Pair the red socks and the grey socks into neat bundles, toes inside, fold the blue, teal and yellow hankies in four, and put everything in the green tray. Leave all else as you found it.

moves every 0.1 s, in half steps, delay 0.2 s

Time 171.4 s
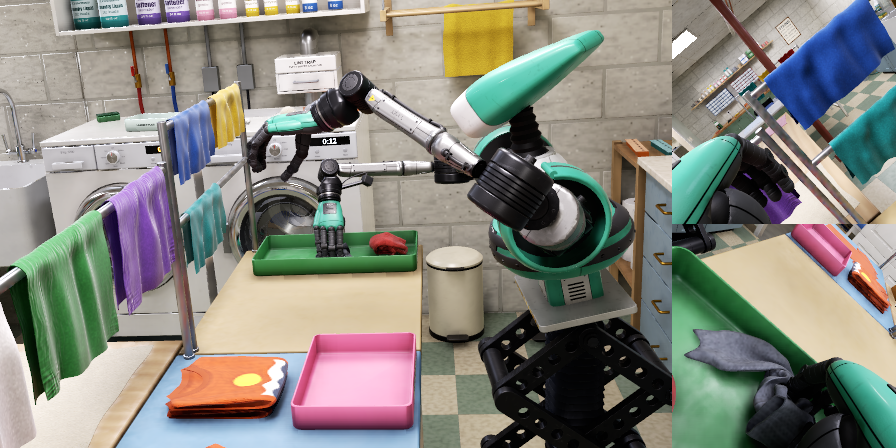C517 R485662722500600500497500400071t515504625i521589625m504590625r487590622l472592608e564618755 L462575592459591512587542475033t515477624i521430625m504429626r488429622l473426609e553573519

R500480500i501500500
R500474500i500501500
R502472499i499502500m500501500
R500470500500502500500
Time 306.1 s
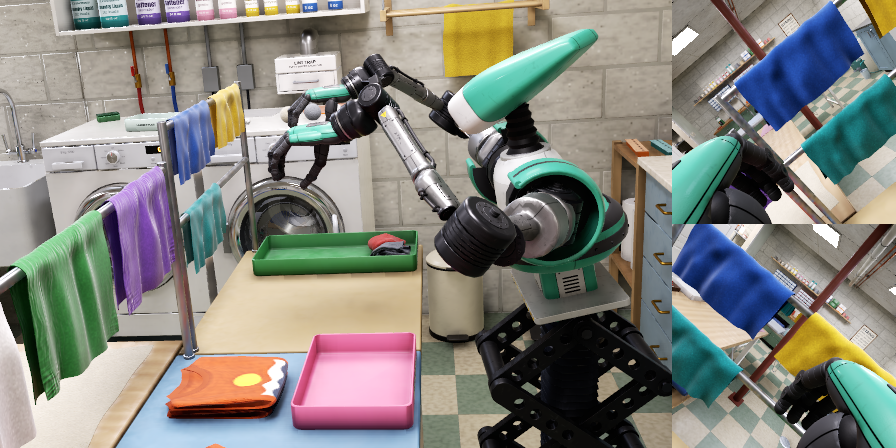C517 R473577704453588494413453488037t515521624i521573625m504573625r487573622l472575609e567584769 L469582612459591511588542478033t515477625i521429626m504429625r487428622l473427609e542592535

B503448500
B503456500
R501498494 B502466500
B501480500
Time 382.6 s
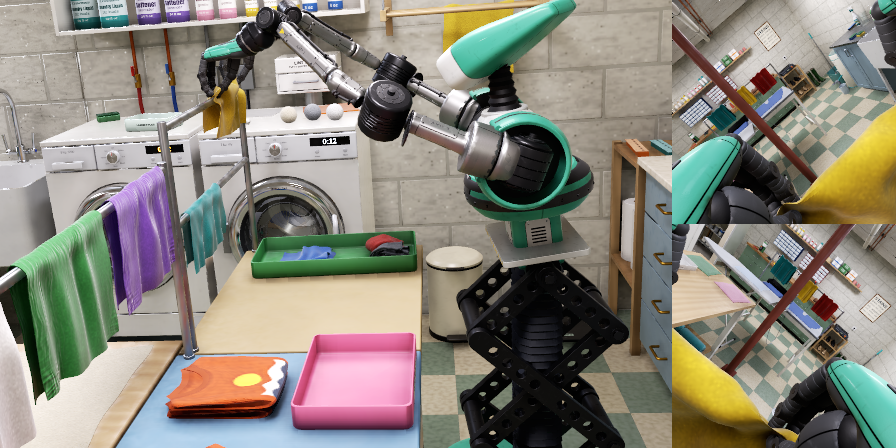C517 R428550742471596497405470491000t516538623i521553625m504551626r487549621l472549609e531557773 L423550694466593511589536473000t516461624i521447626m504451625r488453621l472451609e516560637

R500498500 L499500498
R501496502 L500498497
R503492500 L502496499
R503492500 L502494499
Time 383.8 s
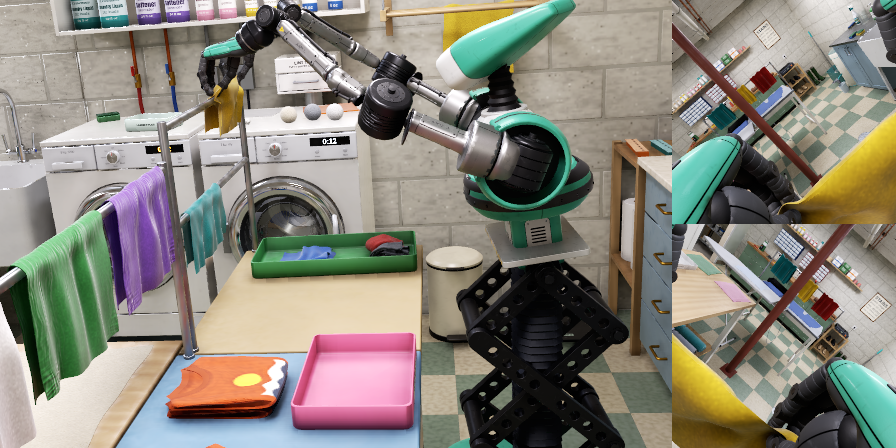C517 R428548742471596497405471491000t516538623i521553625m503550626r487549621l472549609e531556772 L423549694466593510589535473000t516460623i521447625m504451625r488453621l472451609e516559638

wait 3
R503486500501500504500t500511497i499493498m501495498 L503484500501502502500t501489496i500509497
R506472501499500508500t501512496 L504470499m501504499e516476507
R510462500499500511500i499493497 L509462498500502503500e519466511
R513462500499500508500t501513496i499492497m501494498 L512462498501502504500t500488496e512476508
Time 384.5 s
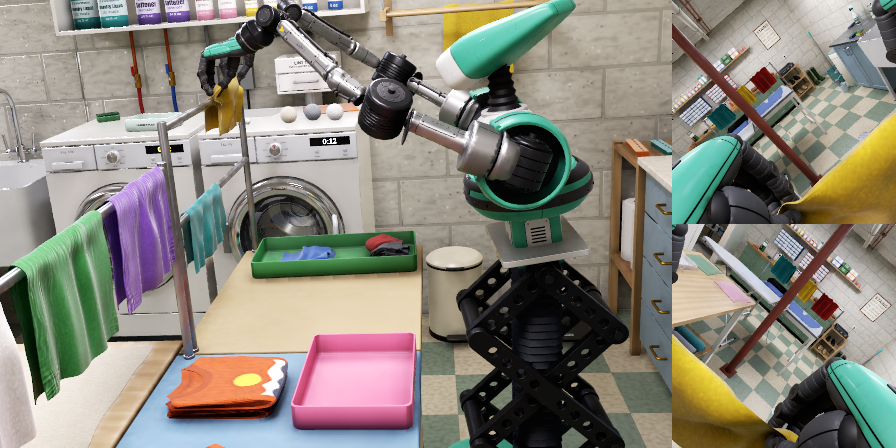C517 R428547742469595497405469490000t516538624i521553625m504550626r487549621l472549609e531556773 L423547694466593511589536472000t516460623i521447626m504451625r488453621l472451609e518557639

R514462499499500508500 L514462499
R516466497499500508500 L515466496503500503500m500504498
R520470497501500507500m500494497 L519468495501500504500i499509497
R527472499499500506500i499491497e518488516 L526470494
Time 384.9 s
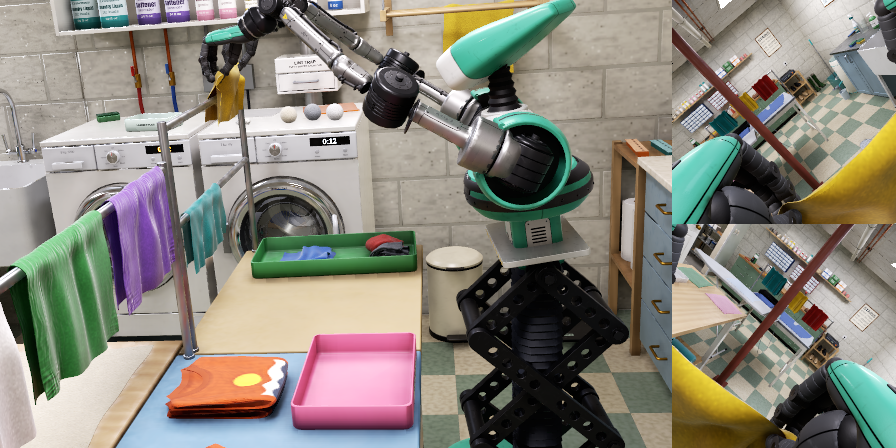C517 R430539742463593496408463491000t516538624i521553626m505549626r487549621l472549609e533554774 L425540694464592512588538471000t516461624i522448626m504451625r488453621l472451609e520552640

R539472494 L537472491500500503500
R548472490500500503500t500514495 L548472490501500504500t500487495
R553480486500500503500 L552480484i498509496
R550484483 L550486483501500502500
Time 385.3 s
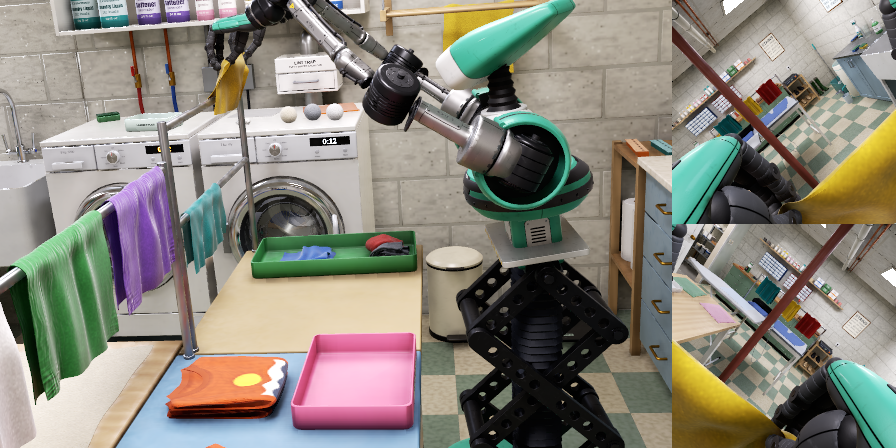C517 R437533741460591496409460491000t516538624i520553626m504549626r487549621l472549609e537552778 L431534693461591512587541471000t516461624i522448626m504451625r488453621l472451609e519552632

R543498483500498503500 L543498481501500502500
R536510481 L538510480
R534526475 L534524475
R533538471 L533536471500502500500
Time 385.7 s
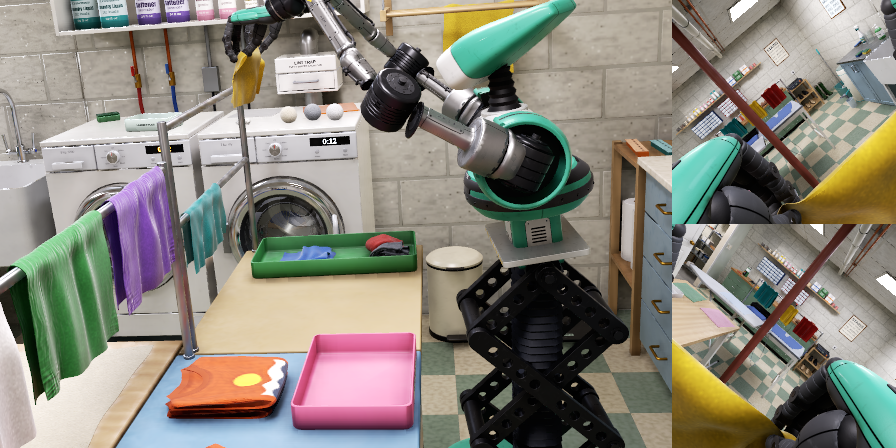C517 R446531738457590496410457491000t516538624i520553626m504549626r487549621l472549609e541553783 L441532689459590513586543472000t516460624i521448626m504451625r488453621l472451609e518554621

R531548468e516514523 L529548466
R528556465500500500500 L527556463500500500500e499538434
R523560461 L521560462e504536435
R517560463 L516560462
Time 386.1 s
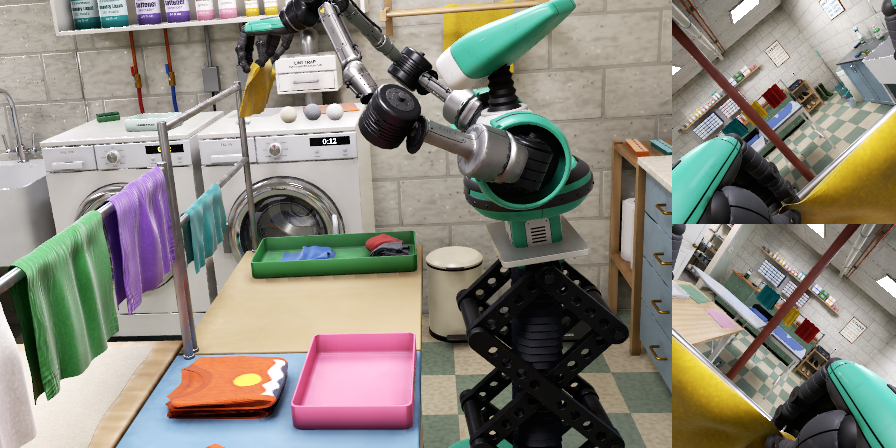C517 R453539732457590496411456491000t516538624i520553626m504549626r487549621l472549609e544556788 L447540683458590514585544472000t516460624i521448626m504451625r488453621l472451609e517562608

R508560465 L507560464
R502556468 L501556466
R500556464 L499554467
R500554464 L498554466
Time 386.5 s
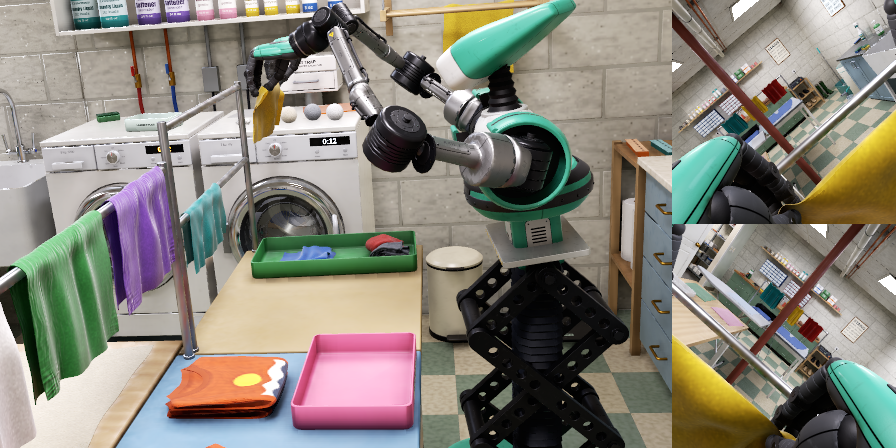C517 R455552724456590496411456491000t516538624i520553626m504549626r487549621l472549609e543560790 L450552676458590513585544472000t516460624i521448626m504451625r488453621l472451609e518570597

R501554463 L498554463
R500554464 L498554463
R498556463e488504492 L498554463
R498558463 L500556464
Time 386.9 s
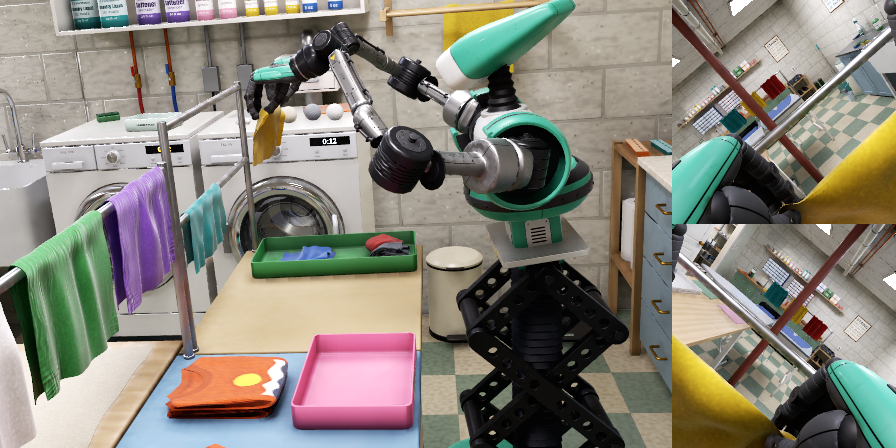C517 R455563717456590496411456491000t516538624i520553626m504549626r487549621l472549609e541563789 L450564669458590513585544472000t516460624i521448626m504451625r488453621l472451609e521578589

R500558464 L500558464
R501558466 L500558464e530524458
R501556466 L498556466e531524459
R499556467499500498500 L498556466
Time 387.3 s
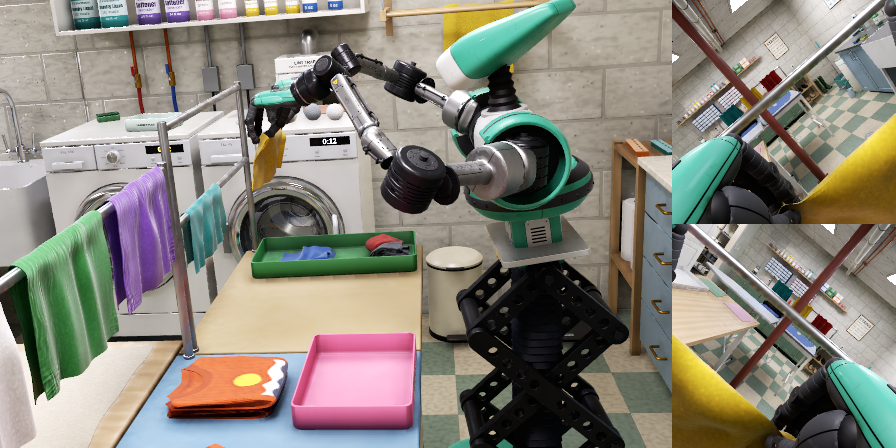C517 R455575709456590496411456491000t516538624i520553626m504549626r487549621l472549609e538565787 L449576661458590513585544472000t516460624i521448626m504451625r488453621l472451609e526584580

R499556467 L498556468
R499556470 L499556470
R500556472 L499554473
R500554474e483512485 L499554473
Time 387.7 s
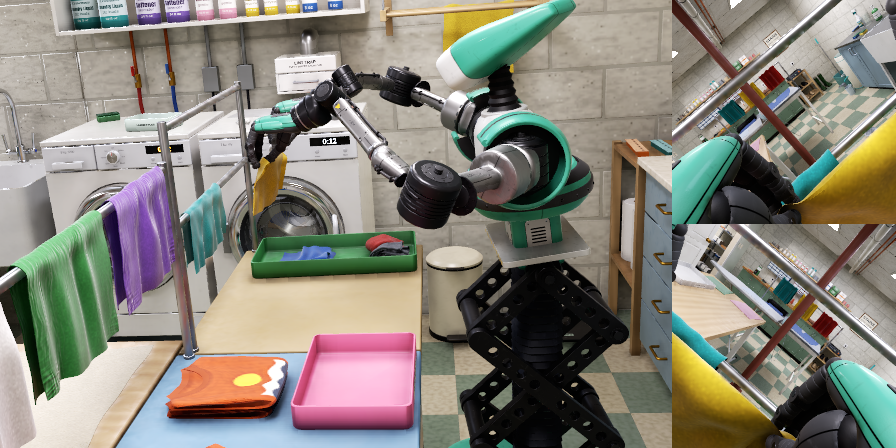C517 R455587703457590495410456491000t516538624i520553626m504549626r487549621l472549609e533568784 L449587654458590513585544472000t516460624i521448626m504451625r488453621l472451609e532590574

R497554477e483514485 L497552474
R494552477e481516482 L496552475
R491552476e481516482 L492552478
R490548478 L488550479
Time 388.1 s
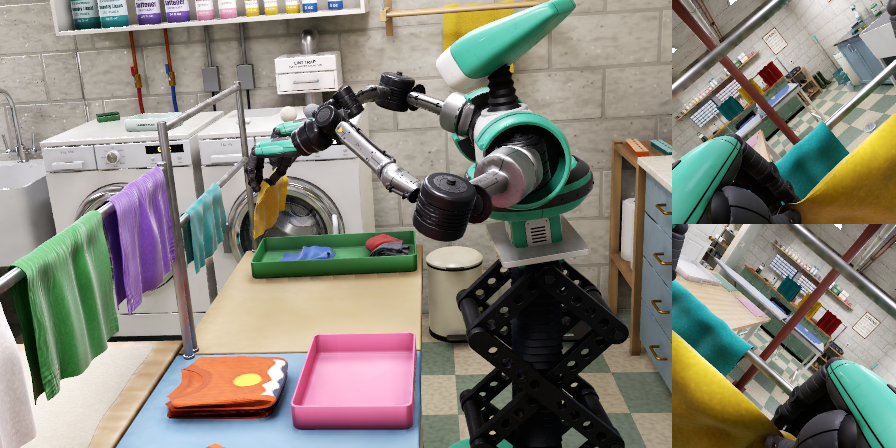C517 R454598697456590495411456491000t516538624i520553626m504549626r487549621l472549609e530571781 L449599649458590513585544472000t516460624i521448626m504451625r488453621l472451609e538594569

R489550480 L488550479
R489548480500498500500 L487548480501498502500
R486546483 L488546482
R486544483 L488546482
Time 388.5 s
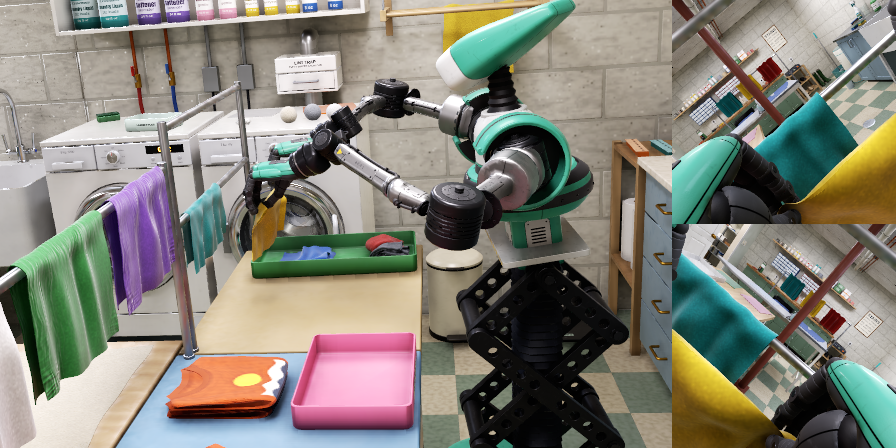C517 R452609692457590495410456491000t516538624i520553626m504549626r487549621l472549609e526575777 L446609644459590513586543472000t516460624i521448626m504451625r488453621l472451609e541597567

R486544486e486518483 L487542484
R486542486e489514486 L486542486
R486538486e488512482 L486538486500498500500
R487538487500498500500 L487538487
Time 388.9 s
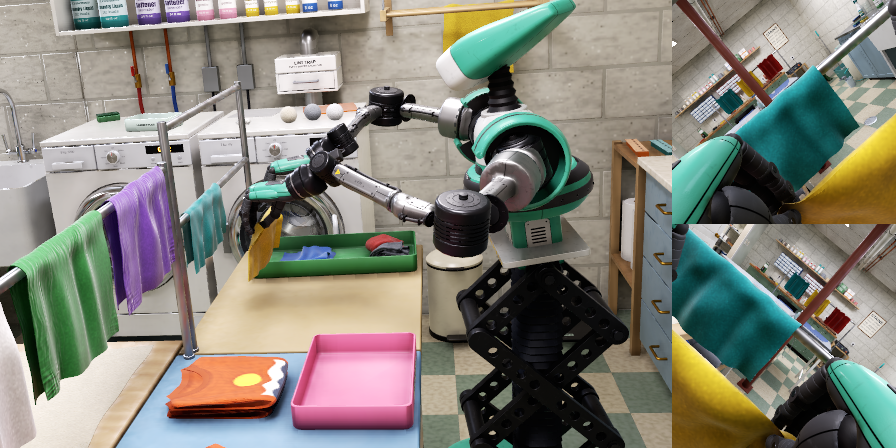C517 R449618689457590495410457490000t516538624i520553626m504549626r487549621l472549609e523579773 L444619641458590513585544472000t516460624i521448626m504451625r488453621l472451609e543599566

R488534489 L488534489
R488532492 L490534490
R490530490 L490530490
R491526492 L491526492e500500500
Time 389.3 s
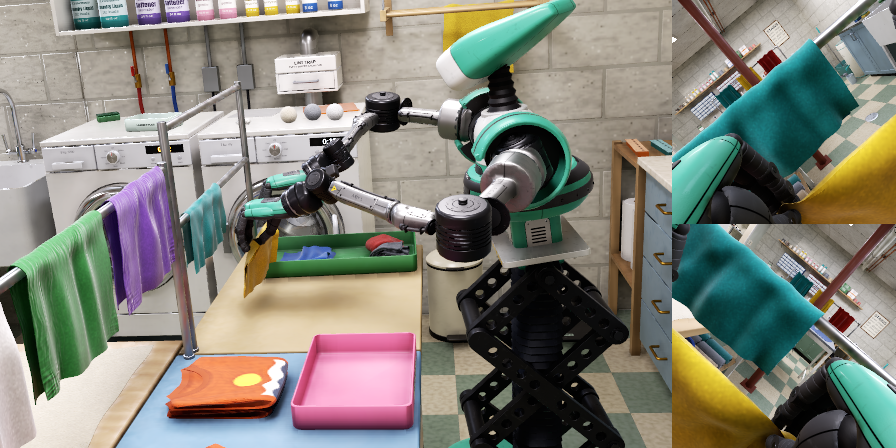C517 R446626686457590495411457489000t516538624i520553626m504549626r487549621l472549609e521582770 L441626638458590513586544473000t516460624i521448626m504451625r488453621l472451609e544602566

R493516495 L493514495
hold
hold
L503498500
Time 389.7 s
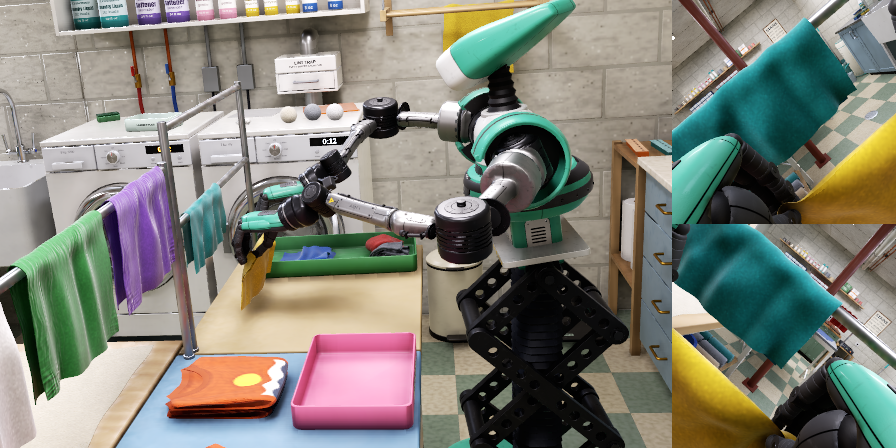C517 R444631685457590495411457489000t516538624i520553626m504549626r487549621l472549609e520584769 L439631636458590513586544473000t516460624i521448626m504451625r488453621l472451609e543602567

hold
hold
L500500500
hold
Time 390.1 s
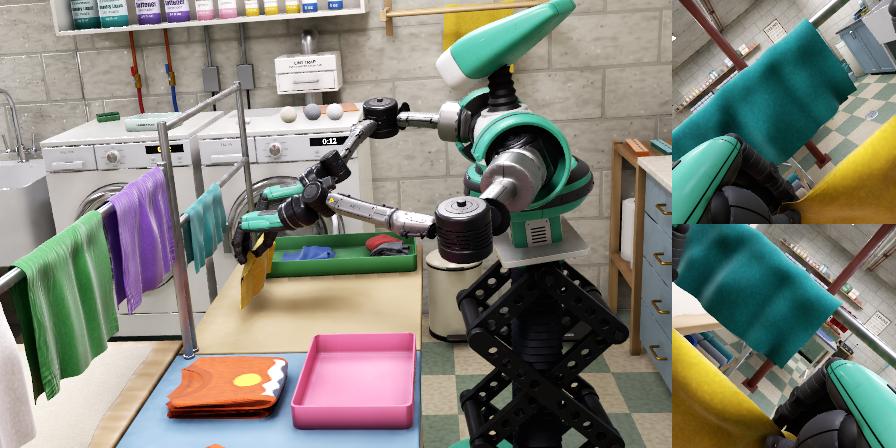C517 R444631685457590495411456489000t516538624i520553626m504549626r487549621l472549609e520584769 L439631637458590513586544473000t516460624i521448626m504451625r488453621l472451609e544602566

hold
hold
hold
hold
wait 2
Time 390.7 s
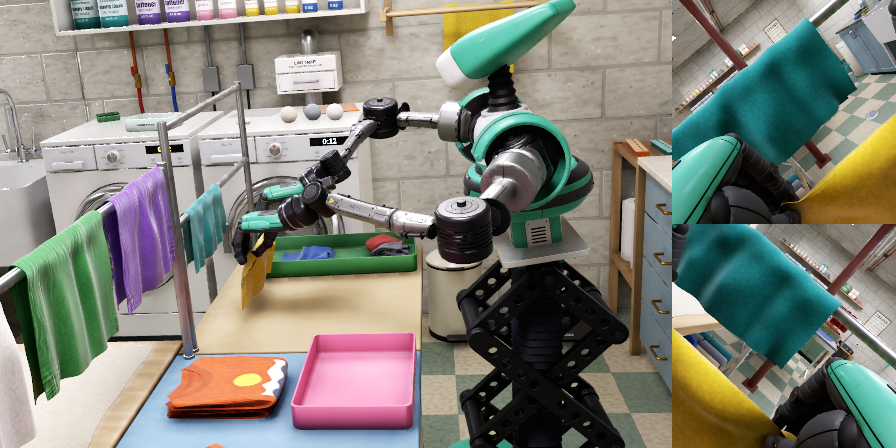C517 R444630685457590495411456489000t516538624i520553626m504549626r487549621l472549609e520584769 L439631637458590513586544473000t516460624i521448626m504451625r488453621l472451609e544602566

hold
hold
hold
hold
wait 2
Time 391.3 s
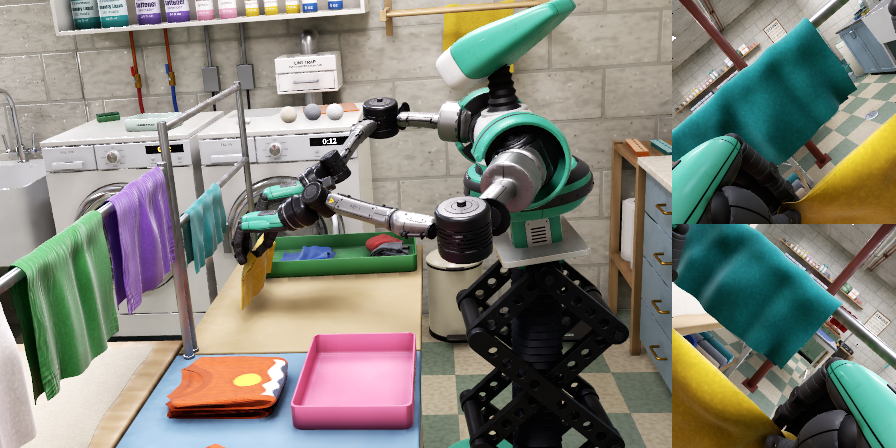C517 R444630685457590495411456489000t516538624i520553626m504549626r487549621l472549609e520584769 L439631637458590513586544473000t516460624i521448626m504451625r488453621l472451609e544602566

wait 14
R503508500 L502508499
R504518499 L502518499
R504524499 L504524499
R506526498500500503500 L506526498501500502500
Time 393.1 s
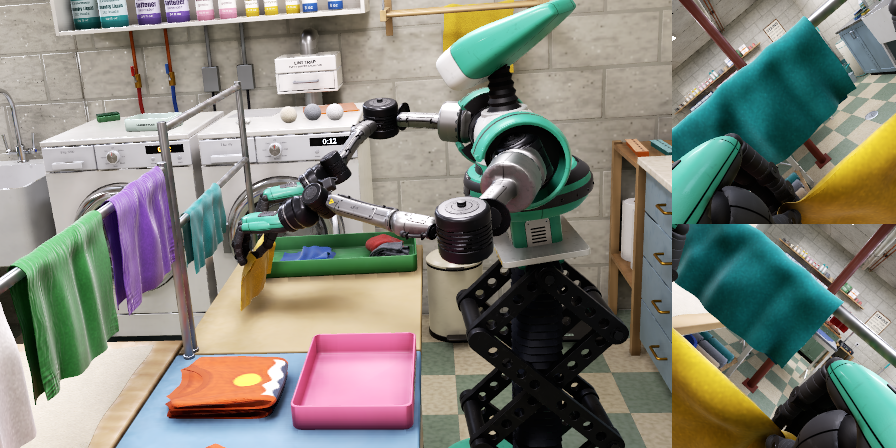C517 R444632685457590495411456489000t516538624i520553626m504549626r487549621l472549609e520585769 L440633636458590513586544473000t516460624i521448626m504451625r488453621l472451609e544602566

R509528498 L509528498
R512528498e499510498 L510526497
R514528499500500503500e500508500 L514526499501500502500
R517526496 L517526499501500504500
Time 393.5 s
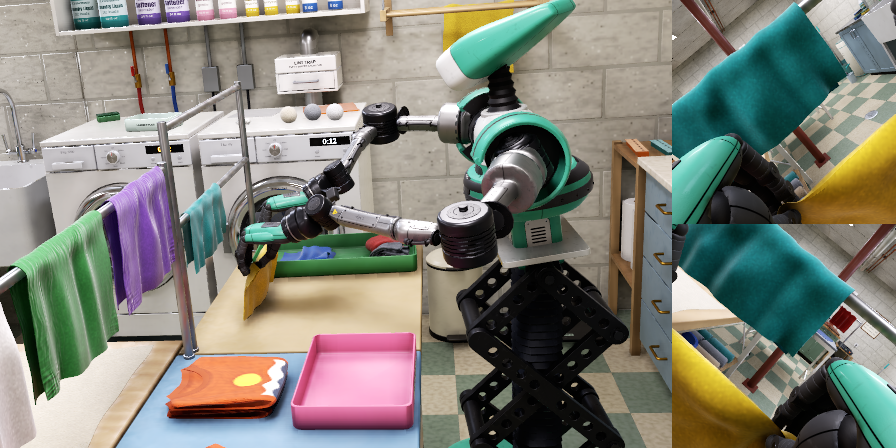C517 R446638685456589495411455490000t516538624i520553626m504549626r487549621l472549609e520588769 L441638636457589513585545473000t516460624i521448626m504451625r488453621l472451609e545604566

R523526497500500503500 L523524497
R529524497500500503500 L529524495501500504500
R536522497499500506500 L535522495501500504500
R539522497499500506500 L539524497502500506500
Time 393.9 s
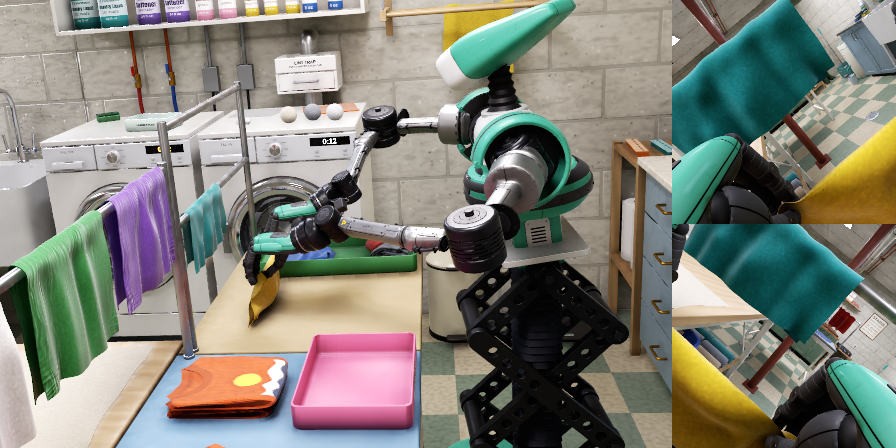C517 R450643684454588494412453490000t516538624i520553626m504549626r487549621l472549609e520591769 L445643635455588514584547474000t516460624i521448626m504451625r488453621l472451609e550606564

R537524496499500506500 L537522496
R536524497499500506500e501512502 L535524495504500505500
R536524497499500506500e500512497 L535524495502500506500
R535524495499500506500e500516497 L536526497502500506500
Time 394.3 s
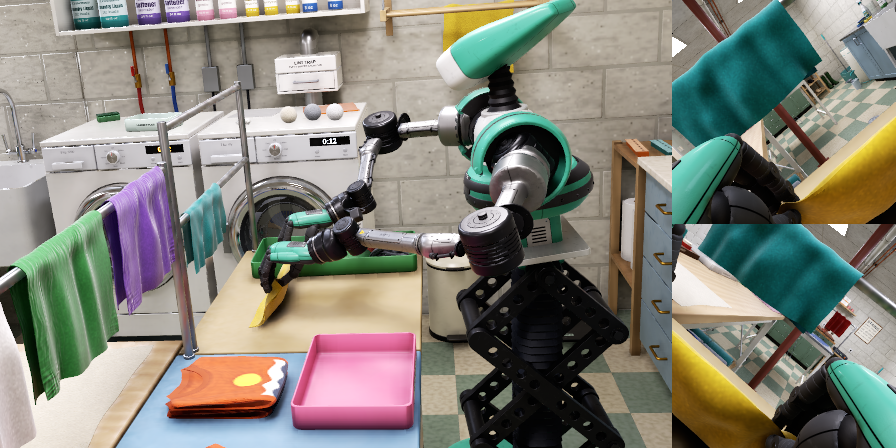C517 R458648683450586494414449490000t516538624i520553626m504549626r487549621l472549609e521595770 L453648635452586515582551474000t516460624i521448626m504451625r488453621l472451609e556606561

R536524494499500506500e500520497 L535524495502500506500
R536524497499500506500e500520497 L535524495502500506500
R536522497499500506500e501518494 L533522497501500504500
R533520497501500504500 L533520497501500504500
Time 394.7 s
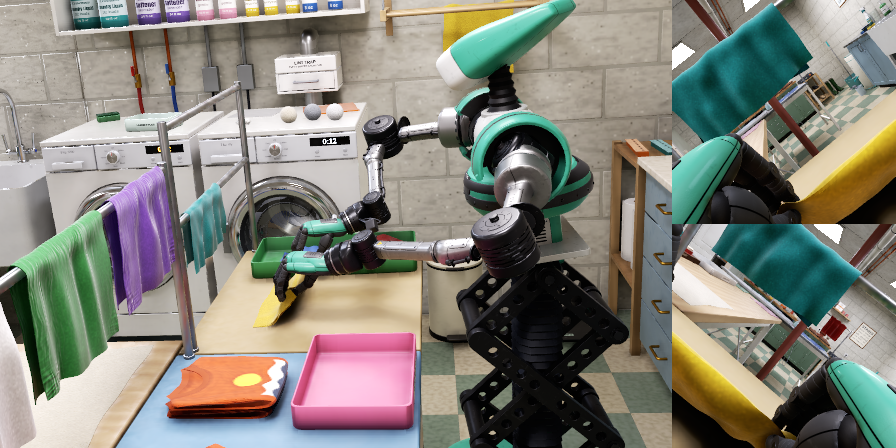C517 R465653682446584493417446490000t516538624i520553626m504549626r487549621l472549609e521599769 L460653634448584516580555475000t516460624i521448626m504451625r488453621l472451609e561607559

R533518497501500504500 L533518497501500504500
R532518498501500504500 L533518497501500504500
R532514498498500504500 L530514496503500503500
R530512496498500504500 L530512496503500503500
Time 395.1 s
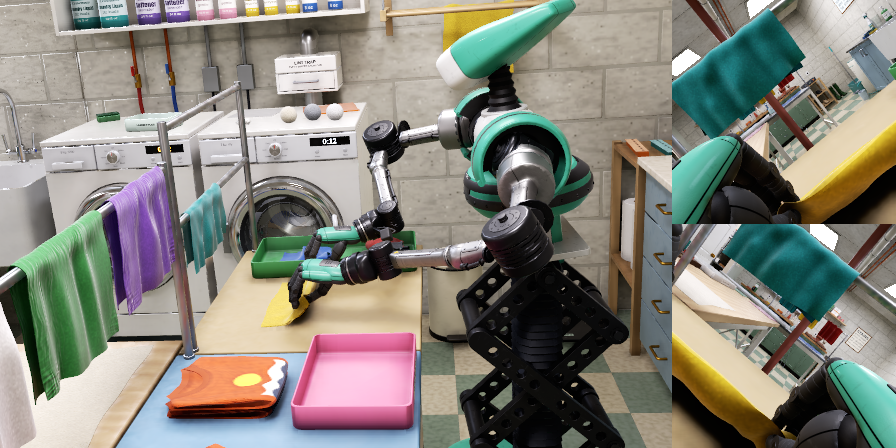C517 R472657682443582493419443490000t516538624i520553626m504549626r487549621l472549609e521602768 L467657633445582517578557475000t516460624i521448626m504451625r488453621l472451609e565606558

R529510497 L527510496501500504500
R526510497500500503500e498506491 L526510497
R523506497 L523508497501500502500
R519504498500500503500 L519504498501500502500
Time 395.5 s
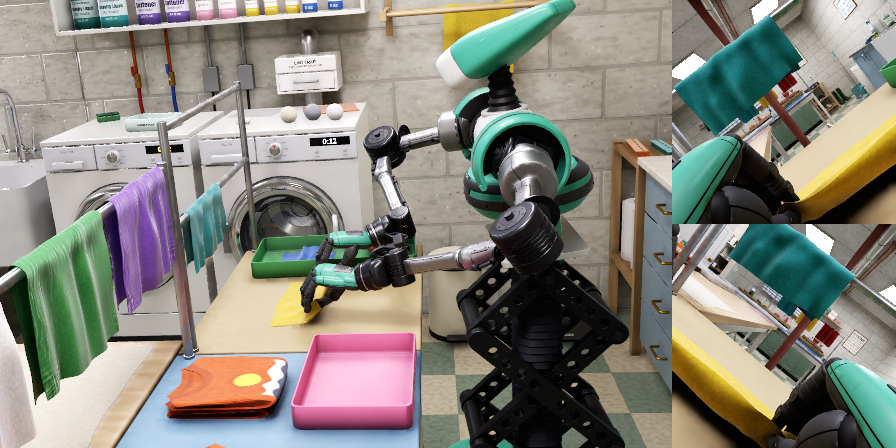C517 R477659681441581493420441491000t516538624i520553626m504549626r487549621l472549609e521605767 L473660633443580518577559476000t516460624i521448626m504451625r488453621l472451609e569604557

R513504500 L513502500
hold
hold
hold
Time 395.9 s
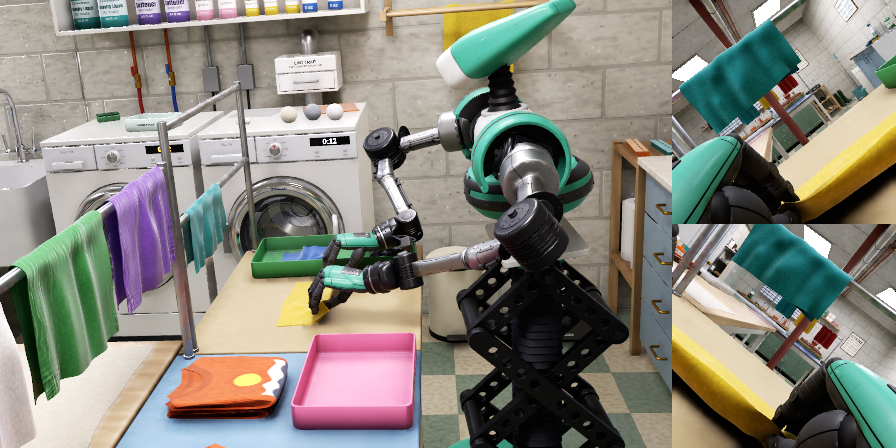C517 R480660681440580492421440491000t516538624i520553626m504549626r487549621l472549609e521606767 L475660633443580518576560476000t516460624i521448626m504451625r488453621l472451609e570603556

hold
L500500500t501488496
R500500500t500508497i500497498m500500498r500504501l499505501 L500502500t500494497i500504498m500498499r499495500l499495501
R503502500t499497500i501507500m500511500r500509500l499513501 L502504499t500505500i500493500m500488500r499486501l499489501
R506504501t499489500i501515500m500514499r500519501l500519500 L504504499t499513501i500486500m500486500r500482501l499483501
R508502501t499486501i500514500m500515500r500515500l501514499 L507502497t499514502i500485500m500485501r500488500l500483500
R511500501t500490501i500508500m500510500l501507499 L512500496t500509501i500491500r500491500l501491499
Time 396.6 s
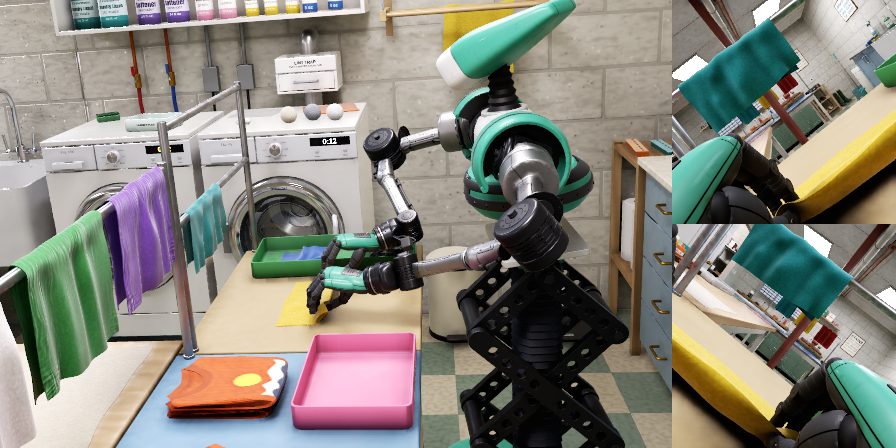C517 R480661681440580492421440491009t515535624i521560626m504558625r487559621l471561610e521606767 L476661632443580518576560476009t515465624i521441625m504441625r487441622l471440610e570603556

R517496502t500496500r500503500l501504500 L516496495l501496499
R520494502t500497500 L519492495r500497500
R522486502t500497500 L523486494
R522480502502500499500t500499500 L522482492
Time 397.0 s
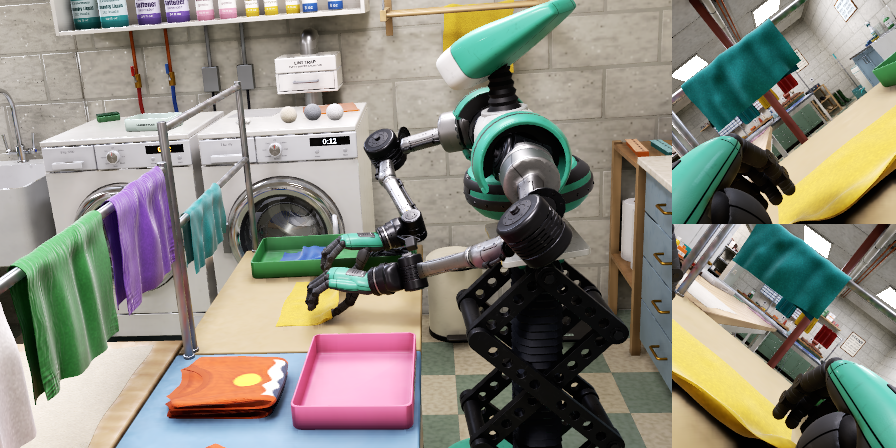C517 R484660681440580492421440491026t515526624i521568626m504568625r487568621l472570610e522607767 L479660631443580518576560476027t515474625i521432625m504433626r487432622l472430609e571600556

R514472502502494493500e499476511 L513476494498506494500
R502464499502488486500e502460524 L502472499496512488500
R493456498503484482500e508450535 L494466499493518482500
R492452499504480479500t500501500e514446540 L494464499492522481500
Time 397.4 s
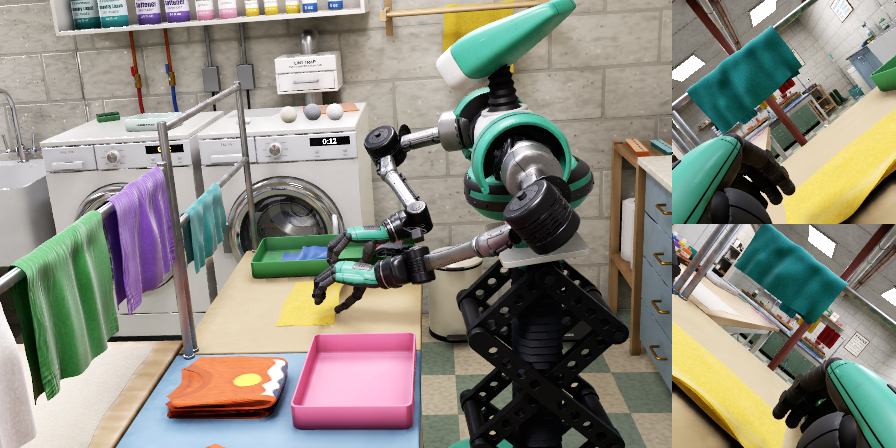C517 R487655681444583491418444487027t515525624i521568626m504568625r487568622l473570610e522603770 L482656630447582519578557472027t515474625i521432625m504433626r487432622l472430609e574593555

R490456500505478481500e517446540 L494464499491524482500
R491462502505478483500 L497472500490524485500
R490466503503478485500 L496474501493524488500
R490472503503478488500 L496478501494522489500
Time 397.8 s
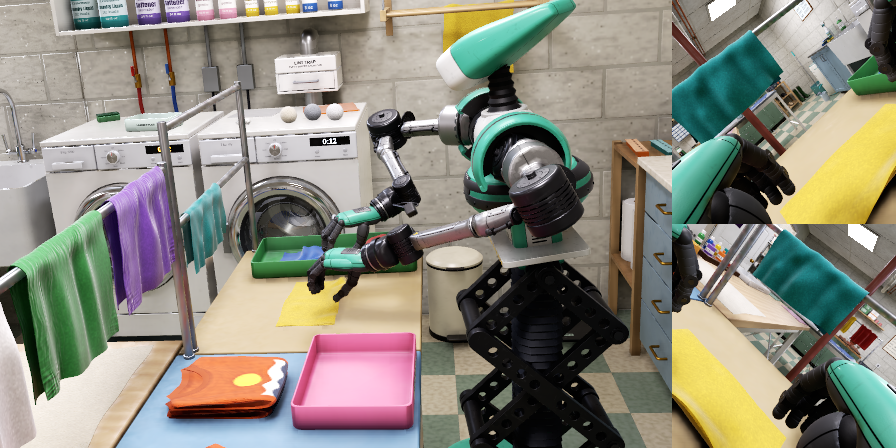C517 R485646681459590487415457471027t515526624i521568626m504568625r487568622l473570610e525592778 L481649630462590521578543455027t515474625i521432625m504433626r487432622l472430609e575587554

R488476504504478489500 L496480501492520491500
R487478506504478489500 L497482503491522492500
R482476509506476488500 L495482504489526493500e487504500
R480474511506474488500 L497480505489528493500
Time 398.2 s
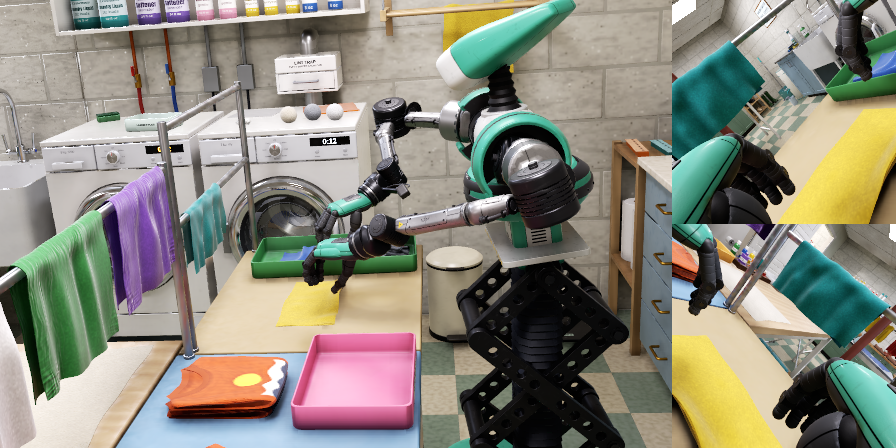C517 R483642682468593484417464458026t515526624i521568626m504568625r487568622l473570610e529586783 L480645630470593521573537443027t515474625i521432625m504433626r487432622l472430609e574585555

R477476513504472489500e521456517 L498482507489530493500
R477482513505470491500 L498482507488532494500
R477486513505472493500 L498486507488530497500e484606515
R480490513503476495500 L498492507490524500500e481578518
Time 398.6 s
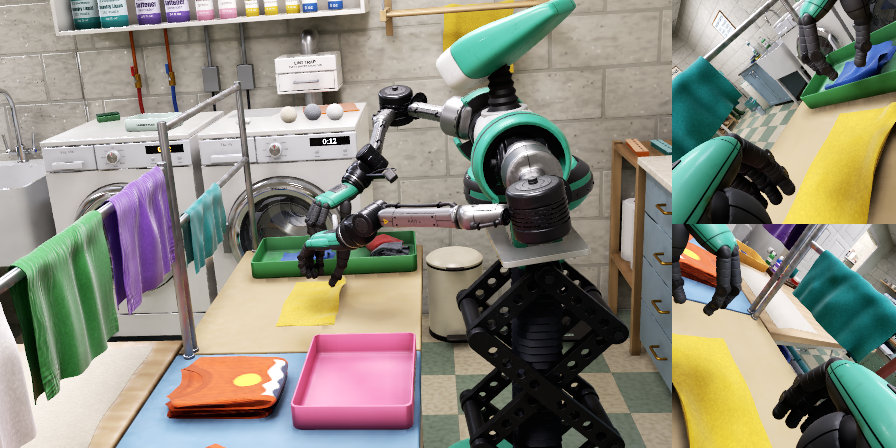C517 R479637684479596483424473440026t515526624i521568626m504568625r487568622l473570610e533577786 L480642631478596519561528426027t515474625i521432625m504433626r487432622l472430609e572597555

R486494508500486497500 L499496506494514499500
R495496504
hold
hold
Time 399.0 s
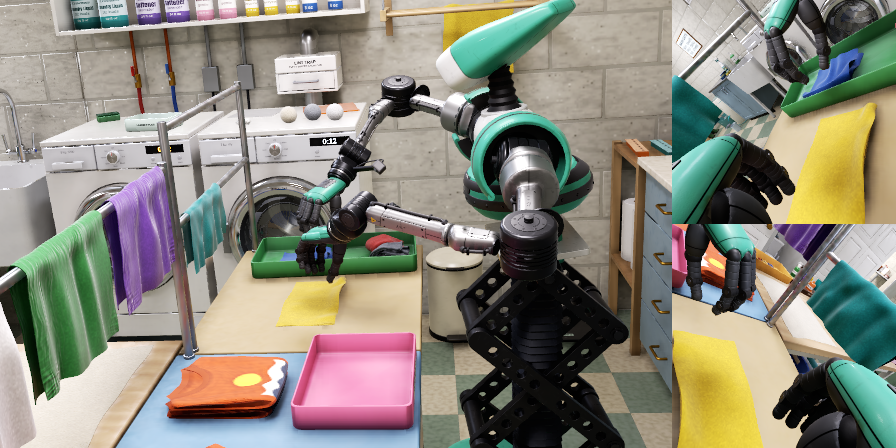C517 R476636686483597483431476432026t515526624i521568626m504568625r487568622l473570610e534573787 L479641632481597516553524418027t515474625i521432625m504433626r487432622l472430609e569608558

R489502496502492499500t500497500i500502500m500502500r500502500l500502500 L503500503497506500500t500501500i500499500m500498500r500499500l500498500
R477506490505484496500t500495500i500505500m500505500r500505500l500505500 L505502509496512501500t500505500i500495500m500495500r500495500l500495500
R467510485507478497500 L506504513493518501500
R462512482507476497500 L508506517491520502500
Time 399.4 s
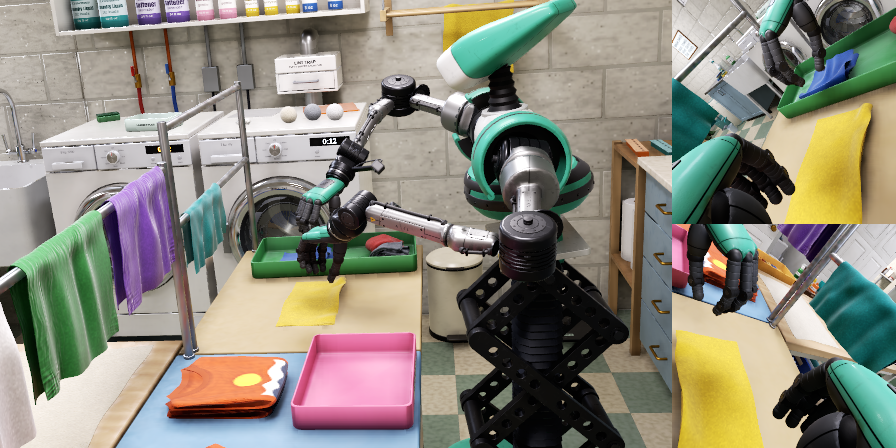C517 R475637685485597483435478428031t515524624i521570626m504570625r487570622l473572610e533572785 L480641633482597515549523416030t515476625i521431625m504430626r487430622l472428609e568609558

R461514480507474497500 L509510518490522500500
R461516477507472497500 L509512521490524500500
R465520472507472497500 L507514525490526500500
R467522468507472497500 L507516528490526503500
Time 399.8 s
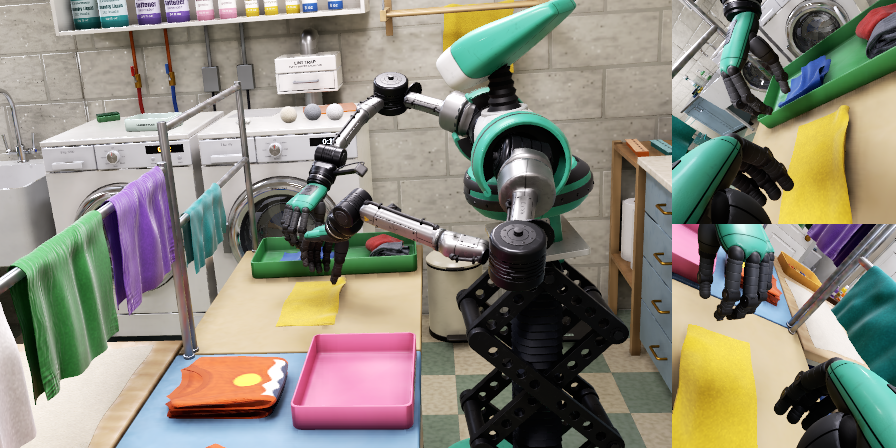C517 R467640681491599487449484416036t515522624i521573626m504573625r487573622l473575610e526572776 L482643637483598512535517408037t515479625i521427625m504428626r487427622l472425609e563614561

R472526466507472497500 L507520531490524503500
R477528465507472497500e468538444 L505522532490524500500
R483528463507474497500e472532443 L505524532490524500500
R487528462507476499500 L503524533491524502500
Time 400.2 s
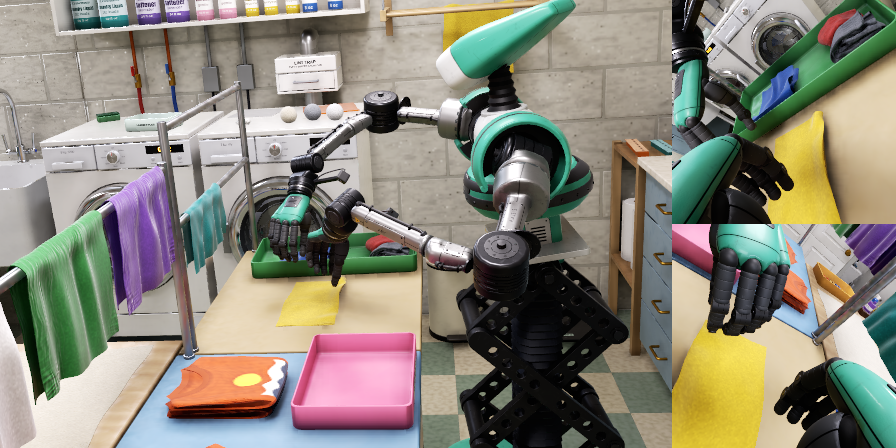C517 R461645674497600491466491406036t515522624i521573626m504573625r487573622l473575610e519582766 L483647643484598507518510402037t515479625i521427625m504428626r487427622l472425609e557620566

R496532463507480499500 L503524533491522502500
R497530464506482501500 L502522534493520503500
R500530464506484501500 L501526533494518502500
R500530464504486499500 L499528531494518502500
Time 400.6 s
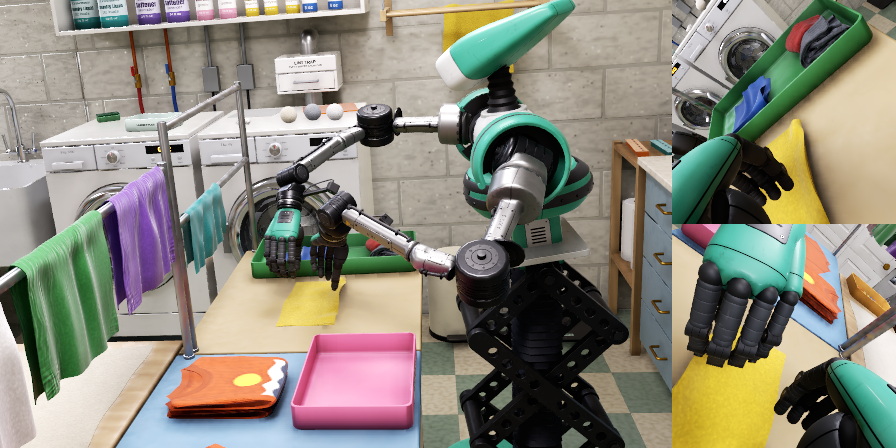C517 R460652666499600496481496402036t515522624i521573626m504573625r487573622l473575610e515589755 L483653649484599503502504400037t515479625i521427625m504428626r487427622l472425609e550625572

R501528466504490499500 L498526527496514501500
R502526473503492500500 L499522524497512503500
R502514486 L500512516
R502504496501498502500
